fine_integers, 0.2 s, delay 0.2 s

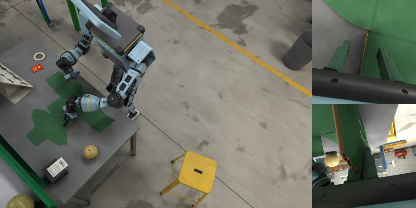R 380 -65 120, 1 80 -60, -100 1 0, 3. L 633 74 50, 49 -1 -87, -1 -100 1, 49. Base. Camera 772 908 1647, -40 -25 -88, -67 74 9
37963,-6528,12007,-16600,16719,8258,276,63305,7374,5032,30260,-136,8010,4911,0,0,0

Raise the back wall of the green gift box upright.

37945,-6513,11822,-16670,16780,8249,0,64147,6833,3438,30245,-131,8056,40,6,-8,2
